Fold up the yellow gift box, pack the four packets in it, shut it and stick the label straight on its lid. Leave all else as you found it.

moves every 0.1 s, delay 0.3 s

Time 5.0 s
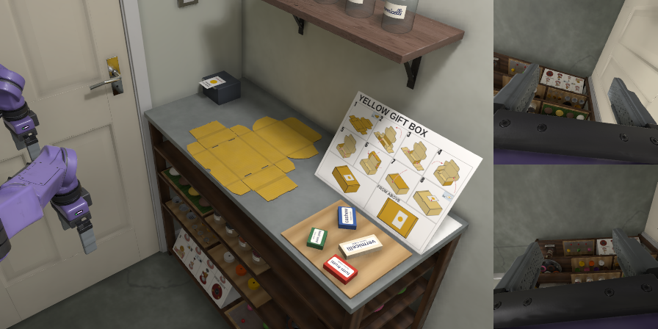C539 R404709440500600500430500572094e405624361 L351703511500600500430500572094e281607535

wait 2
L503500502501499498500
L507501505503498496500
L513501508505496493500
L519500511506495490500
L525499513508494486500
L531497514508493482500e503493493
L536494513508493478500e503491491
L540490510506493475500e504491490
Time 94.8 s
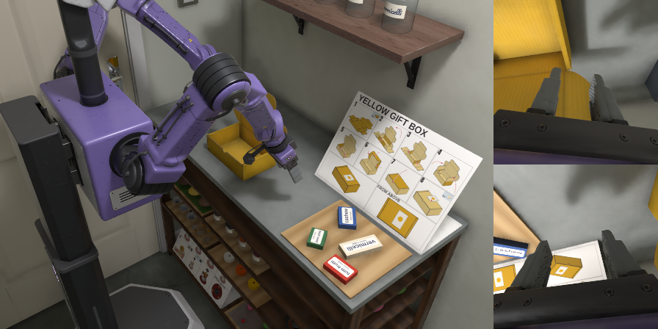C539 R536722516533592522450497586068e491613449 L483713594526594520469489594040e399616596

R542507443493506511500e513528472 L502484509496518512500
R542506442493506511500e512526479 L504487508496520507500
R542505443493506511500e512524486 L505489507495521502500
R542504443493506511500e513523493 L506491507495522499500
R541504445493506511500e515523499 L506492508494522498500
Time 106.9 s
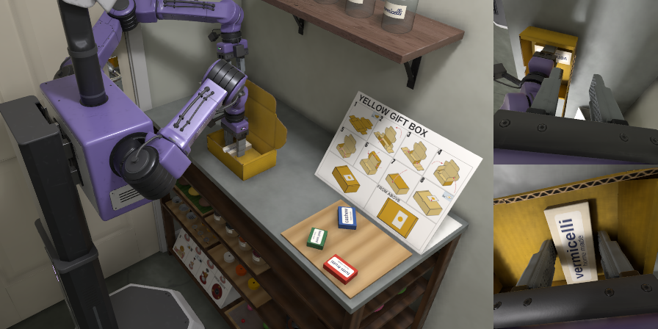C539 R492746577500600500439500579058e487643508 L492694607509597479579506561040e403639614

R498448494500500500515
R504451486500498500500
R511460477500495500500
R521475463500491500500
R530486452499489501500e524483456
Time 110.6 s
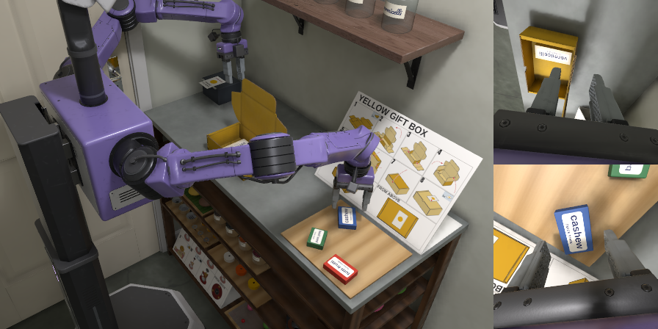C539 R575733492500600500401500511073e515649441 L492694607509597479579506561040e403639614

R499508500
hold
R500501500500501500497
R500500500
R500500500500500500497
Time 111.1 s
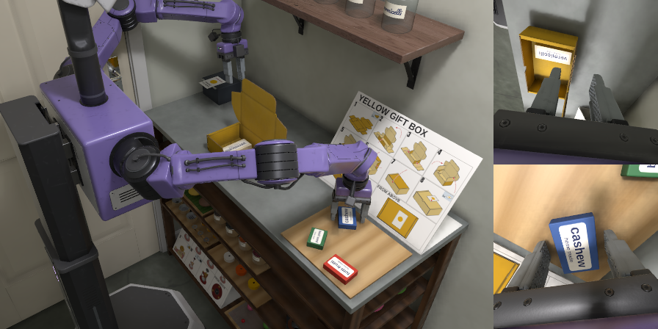C539 R575744492500600500401500511073e517654443 L492694607509597479579506561040e403639614

hold
R500500500500500500497
hold
R500500500500500500497
hold
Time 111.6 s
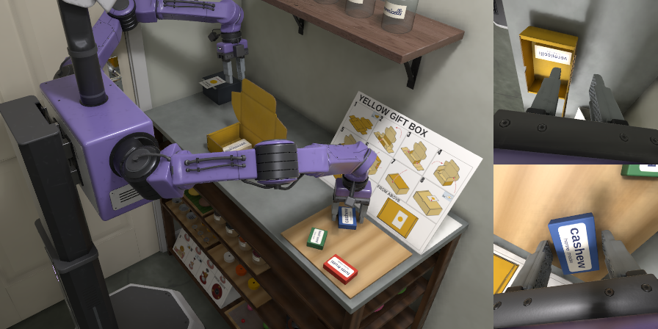C539 R575744493500600500401500512067e517654443 L492694607509597479579506561040e403639614

R500500500500500500497
hold
R500499500500500500497
hold
R499499500500500500497
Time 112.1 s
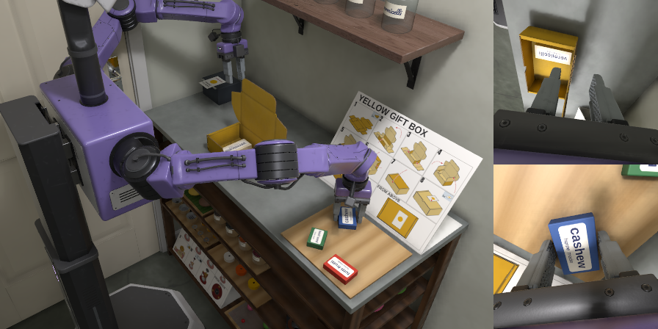C539 R575744493500600500401500512058e517654443 L492694607509597479579506561040e403639614

R499500500
R500500500500500500497
hold
R500500500500500500497
hold
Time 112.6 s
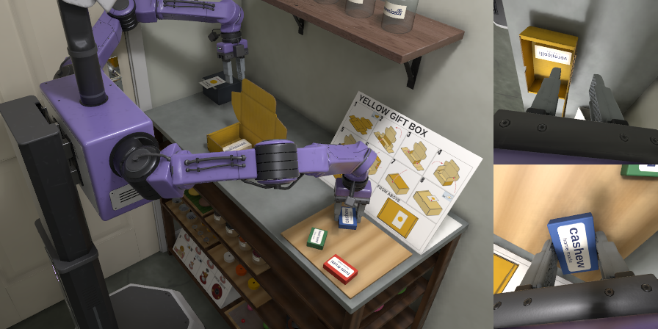C539 R575744493500600500401500512052e517654443 L492694607509597479579506561040e403639614

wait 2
R500498500
R500488500
R499474500
R496460502
R490452506500501500500
R478456514500505500500
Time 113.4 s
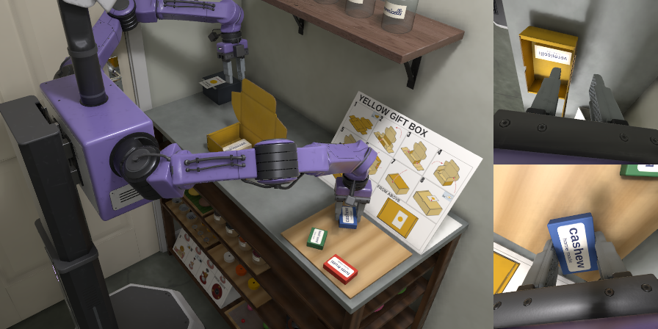C539 R575742493500600500401500512049e517653443 L492694607509597479579506561040e403639614

R466465522500510500500e490476495
R454478530500514500500e490477499
R446487536500515500500e490477505
R441493538500516500500e490476511
R439495539500516501500e490475516
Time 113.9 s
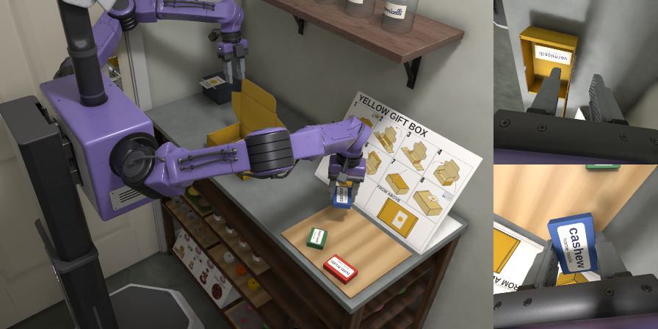C539 R568726497500600500402500518049e514644440 L492694607509597479579506561040e403639614

R438495540500517501500e490475521
R438495540500517501500e489475526
R439497541500517501500e488477531
R441498543500516500500e487478536
R445499547500516500500e486482543
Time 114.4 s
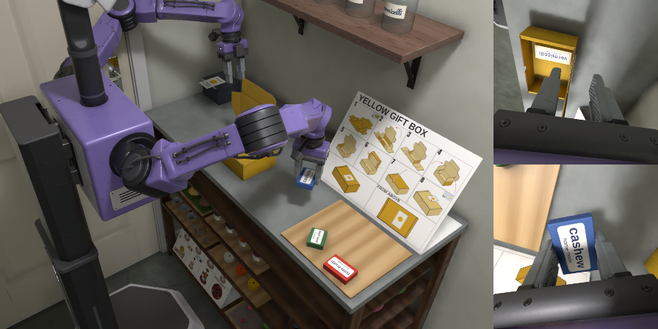C539 R544723513500600500408501540049e509634444 L492694607509597479579506561040e403639614

R449501551500517500500e485486549
R454504556500517501500
R459506560501517501500
R463507563501516501500
R465508562501516500500e483508558
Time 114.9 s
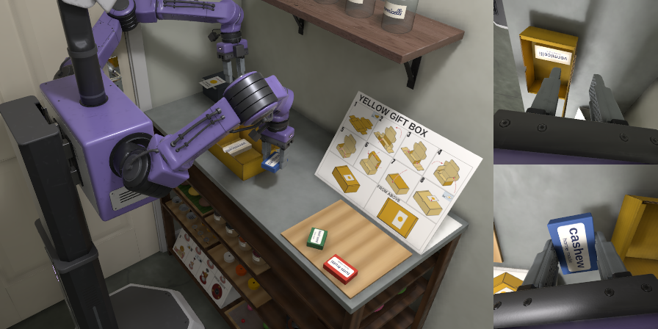C539 R521722532501600499420501561049e504625460 L492694607509597479579506561040e403639614

R470507555501514500500
R476506545501511500500
R485504529501507500500
hold
hold
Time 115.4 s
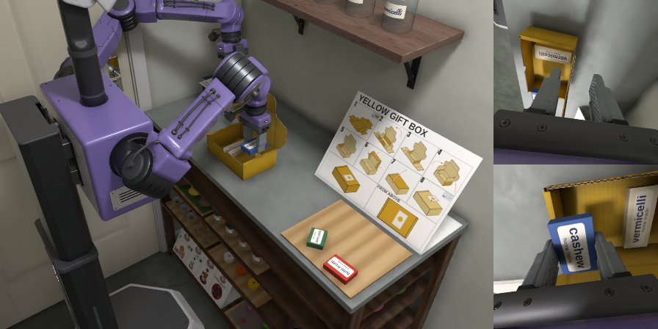C539 R507725556500600499436501577049e497626483 L492694607509597479579506561040e403639614

hold
hold
hold
R500511500
R499523499
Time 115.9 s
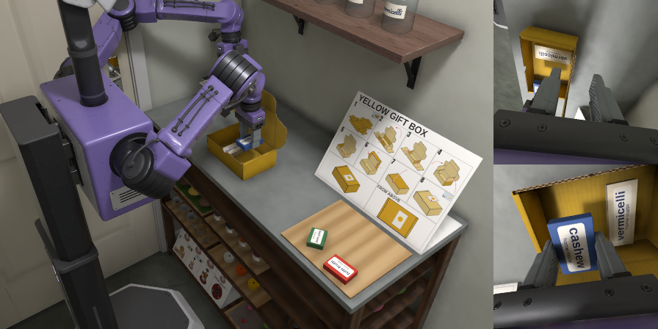C539 R504726561500600500440500580049e494628490 L492694607509597479579506561040e403639614

R499535498500501500500
R498540499
R499538499500501500500
R499532499500501500500e505517510
R499524499
R500518499
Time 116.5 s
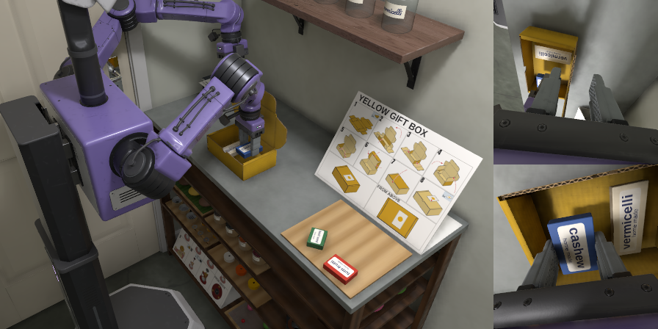C539 R504735561500600500440500580049e495632493 L492694607509597479579506561040e403639614

R500511500
R500505500500500500514
hold
hold
hold
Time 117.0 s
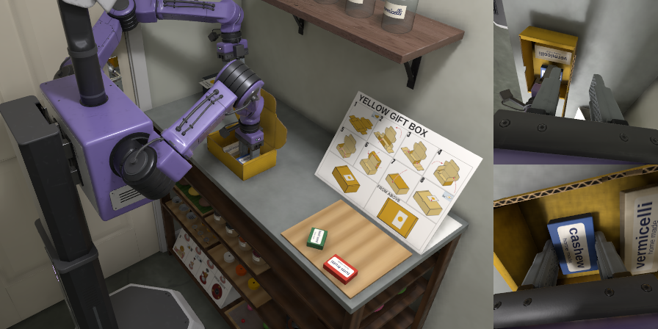C539 R504745561500600500441500581049e496637496 L492694607509597479579506561040e403639614

R500497500
R499486499
R498471498
R497457497
R498449495500501500509
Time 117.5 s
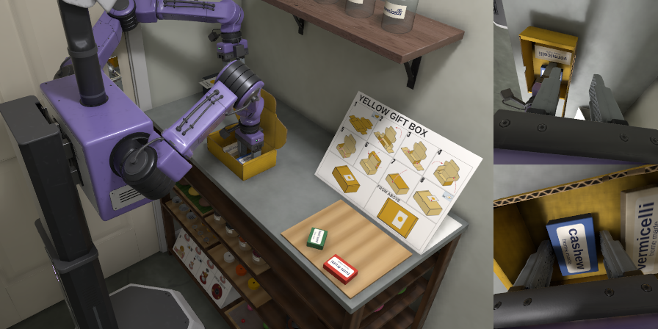C539 R504746561500600500441500581063e496637497 L492694607509597479579506561040e403639614

R502452487500503500500e496473474
R508459478500507500500e499475469
R517473464500513500500e502478464
R526484452500518500500e503480460
R531492444500522500500e504483458
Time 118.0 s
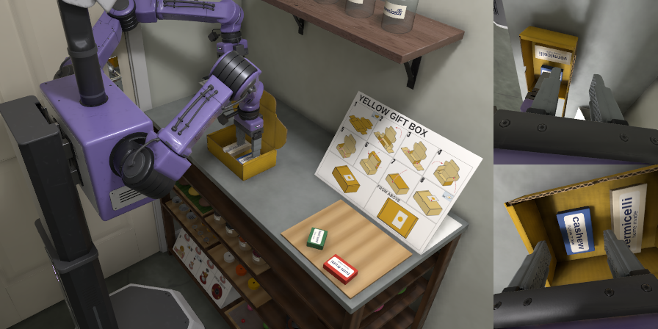C539 R503730559500600500442500581072e494628490 L492694607509597478579506561040e403639614

R533496440499523500500
R534498438499524501500
R534499437499524501500
R534500437500524500500e501492458
R534501437500524500500e500494459
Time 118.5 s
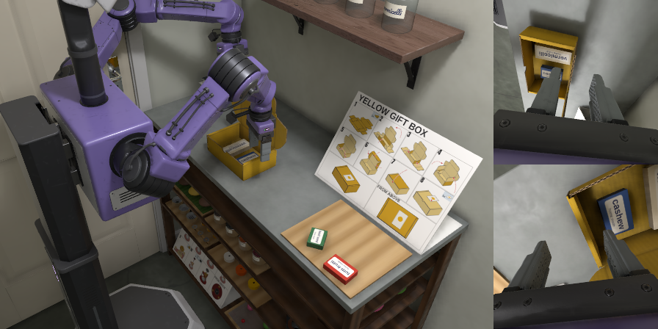C539 R513723541500600500463500593072e495620474 L492694607509597478579506561040e403639614

R533502436499524500500e499496461
R533503436499524500500e498498464
R533504436499523500500e497500466
R534504437499523499500e497501468
R534504437499524499500e497502470
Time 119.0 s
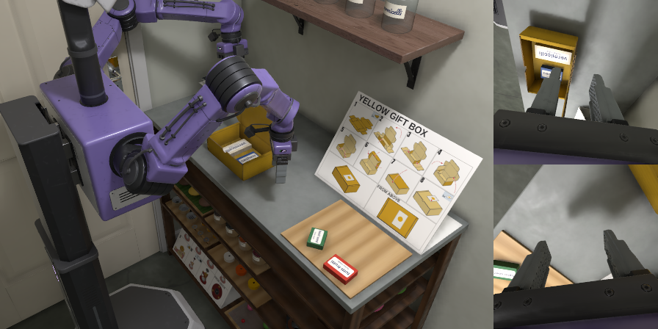C539 R527722515500600501496499600072e495616456 L492694607509597479579506561040e403639614

R534504436499524500500
R534504436499524500500
R534504436499524500500
R534503436499524499500e500507477
R534503436499524499500e502509477
